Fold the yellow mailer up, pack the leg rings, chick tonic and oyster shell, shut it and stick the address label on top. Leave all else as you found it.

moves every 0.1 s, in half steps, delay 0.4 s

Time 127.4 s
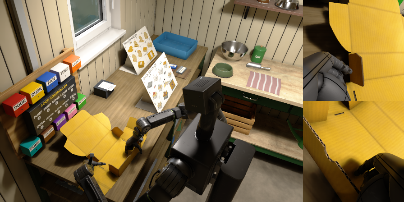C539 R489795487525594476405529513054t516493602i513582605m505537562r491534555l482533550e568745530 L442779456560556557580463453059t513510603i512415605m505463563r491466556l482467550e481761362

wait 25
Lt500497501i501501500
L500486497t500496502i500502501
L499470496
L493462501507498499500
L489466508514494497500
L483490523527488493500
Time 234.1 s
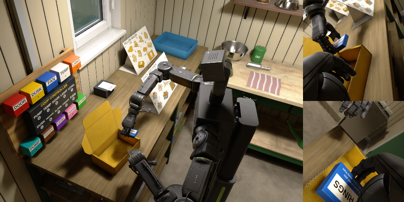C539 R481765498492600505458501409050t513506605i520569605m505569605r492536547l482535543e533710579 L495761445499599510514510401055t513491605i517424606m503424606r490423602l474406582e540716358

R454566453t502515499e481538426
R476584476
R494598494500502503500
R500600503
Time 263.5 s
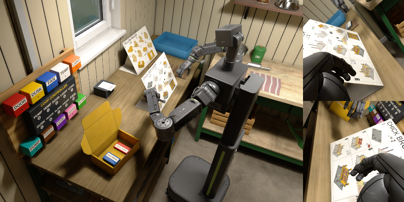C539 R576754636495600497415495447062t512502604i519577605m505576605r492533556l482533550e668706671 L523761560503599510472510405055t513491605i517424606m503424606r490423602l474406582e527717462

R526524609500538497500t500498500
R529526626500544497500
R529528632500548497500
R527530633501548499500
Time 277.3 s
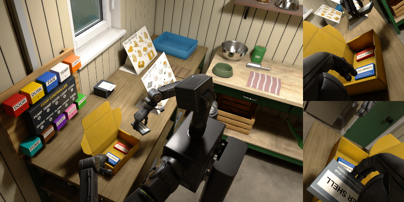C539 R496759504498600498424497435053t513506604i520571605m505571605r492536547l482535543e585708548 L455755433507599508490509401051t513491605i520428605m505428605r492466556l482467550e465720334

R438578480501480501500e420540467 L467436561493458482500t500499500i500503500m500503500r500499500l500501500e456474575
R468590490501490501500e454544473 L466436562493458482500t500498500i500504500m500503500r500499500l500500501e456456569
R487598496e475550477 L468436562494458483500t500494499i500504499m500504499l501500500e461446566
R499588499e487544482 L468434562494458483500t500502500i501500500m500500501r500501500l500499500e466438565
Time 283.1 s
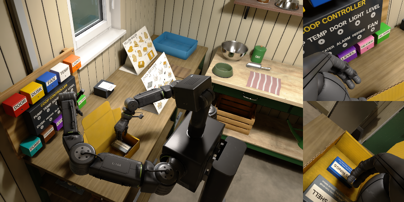C539 R473772499500600500444500417031t513517605i520560605m505560605r492534555l482533550e554717543 L419718486544587522580473446022t513478605i520444606m505444605r492467555l482467550e446689394

R531522520t500498500r500500501l500500501
R515522510
hold
R501508499
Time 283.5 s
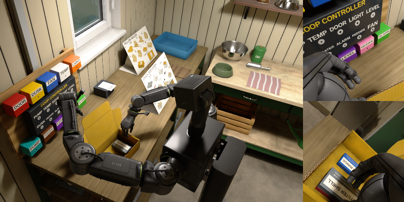C539 R482773506500600500444500417024t513521604i520558605m505558605r492534555l482533549e564717546 L419718486544587522580473446022t513478605i520444606m505444605r492467555l482467550e446689394

hold
hold
hold
R503506497 L506508497
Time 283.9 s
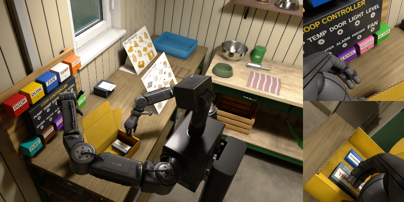C539 R486776508500600500444500417028t513520604i520560605m505560605r492534556l482533550e568718546 L419718486544587522580473446022t513478605i520444606m505444605r492467555l482467550e446689394

R504514496 L510520499
R504524496 L517536500
R504528496e494508497 L521546502
R503528497e492506497 L523546503
R503524497 L521542504
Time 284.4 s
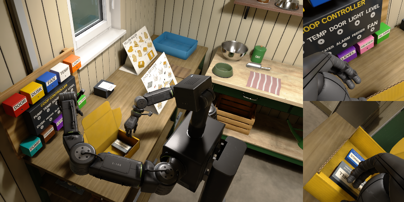C539 R486777508500600500444500417028t513519604i520560605m505560605r492534556l482533550e568718546 L419719486544587522580473446022t513478605i520444606m505444605r492467555l482467550e446689394

R501518499 L517532506
R503512500 L516524504
hold
hold
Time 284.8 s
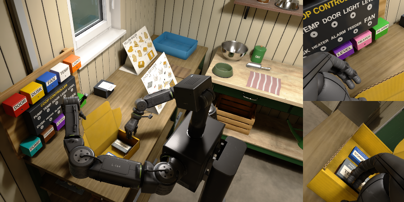C539 R487782508500600500444500417028t513519604i520560605m505560605r492534556l482533550e567719546 L422726486544587522580473446022t513478605i520444606m505444605r492467555l482467550e445692392

hold
hold
hold
hold
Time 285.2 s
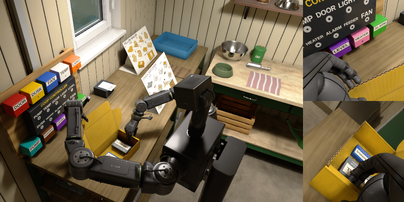C539 R487784508500600500444500417028t513519604i520560605m505560605r492534556l482533550e567720546 L424730487544587522580473446022t513478605i520444606m505444605r492467555l482467550e445694392

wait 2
Rt500505500i500496500m500495500 Lt500495500i500506500m500504500
L501498496
Ri500496500m500495500 Lt500495500i500506500m500504500
Rt500503500i500496500m500495500 Lt500495500i500507500m500505500
Rt500503500i500496500m500495500 L501498499t500496500i500506500
Rt500503500i500496500m500495500 Lt500495500i500507499m500505500
Rt500503500i500495500m499500500 Lt500495500i500506499m500505500
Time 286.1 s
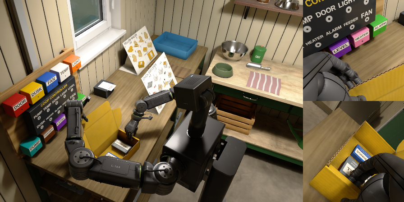C539 R487784508500600500444500417020t513523604i520556605m505556605r492534556l482533550e567720546 L424730487544587522580473446014t513474605i520448606m505447605r492467555l482467550e445694392

Rt500504500i500495500m500501500 Lt499495500m500505500
R501500499i500499500 Lt499500500i499501500m500505500
Rt500504501 Lt500495498i499503499m500501499
Rt500504500i500501499 Lt501490496i498505498m500502498r500499498l500500499
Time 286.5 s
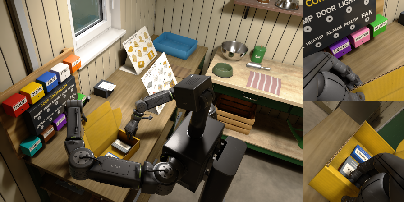C539 R487784508500600500444500417013t513527604i520552605m506551606r492534556l482533550e567720546 L424730487544587522580473446003t513470605i520455606m505452605r492467555l482467550e445694392

Rt500505500 Lt502485494i498507497m500503497r500500497l500500498
Rt500503499i499498499m500498499 Li498508497m499504498
Rt500507497i499494499m500496498r500500499l500500499 Lm499505498r500500498l501500498
Rt501511495i499492498m499494497r500500497l500500498 Lr500500498l501500498
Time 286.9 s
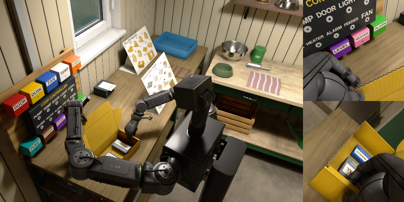C539 R487784508500600500444500417009t513530605i520551606m506553606r492534556l482533550e567720546 L424730487544587522580473446000t513469605i520456606m505456605r492467555l482467550e445694392

Rt501513495i499492498m499493498l501500498 Lr500500498
Rl501500498 L504498496501500504500r500500498l500500498
Rm500495498r500500498l501501498 L510496493507500510500
Rr500500498 L516496487513500521500m500504498r500500498l500500498
Rr500500498l500500498 L523494483518500530500
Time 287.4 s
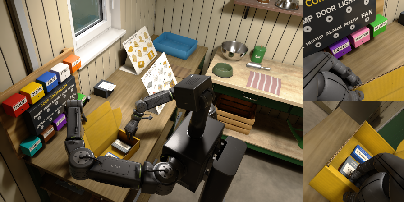C539 R487784508500600500444500417006t513532604i520551605m505551605r492534555l482533549e567720546 L424730487544587522580473446000t513467604i521456606m505456605r492466552l483467547e445694392

L530494479524500536500
Rr500500498l500500498 L533494476527500538500
L533496476528502540500t500487496r500499499l500499499
L534500478528502540500i497509496
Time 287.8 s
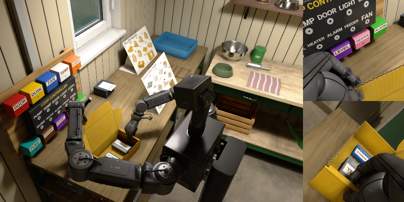C539 R487784508500600500444500417005t513533604i520550605m505551605r492534552l483534547e567720546 L425730487539589524581479446000t513467604i521456606m505456605r492467550l482467545e445694389

Rr500501498l500501498 L534502478527502541500
L534506478527500541500e503534455
L534510478527500541500t500489496i497511496r499499499l500499499e503540460
Re497500500 L534514478528500540500e506548463
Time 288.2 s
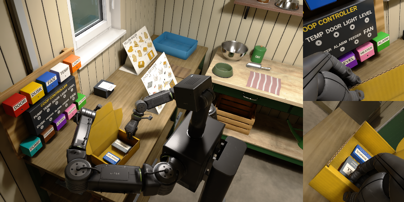C539 R487784508500600500444500417005t513533604i520550605m505551605r492534550l482534545e567720546 L429729484519591537583505445000t514467604i521456606m505456605r492467549l482467544e444695378

Rr499501499l500501500 L534520478528502540500e509562469
L531528480528500540500e509566475
L527534482527500541500t498491496i497512495r500499499
L523542486527500541500t500489496i497511496m500505497
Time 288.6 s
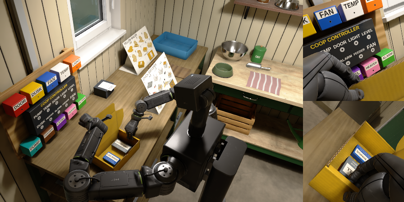C539 R487784508500600500444500417005t513533604i520550605m505551605r492535548l482534543e567720546 L434729481497586552578534448000t514466604i521454606m505455605r492466548l482466543e445700370

L520548489527500541500
L516552490527500541500
L513554493527500541500
L509556494527500541500e518568504
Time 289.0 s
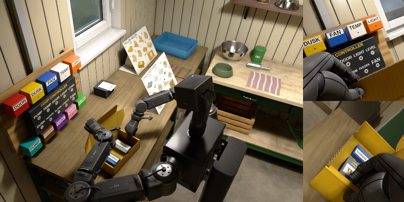C539 R487784508500600500444500417005t513533604i520550605m505551605r491536547l482535543e567720546 L438730477478573565567560455000t515464603i521452607m505454605r491465547l482465543e447709365

L506558497527500541500
L501560499527500541500
L499544501518500527500t500489495i498510496
L496514504501500504500
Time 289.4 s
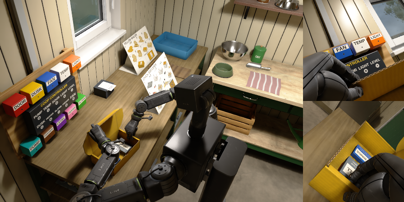C539 R487784508500600500444500417005t513533604i520550605m505551605r491536547l482535543e567720546 L441736476463554576550580467000t515463603i521452607m506452606r491464547l482465542e449722362

L491486506487498482500
L490472507478498469500t502487495i498507498
L489466508476498464500
R501498499 L487466510475500463500e480444503
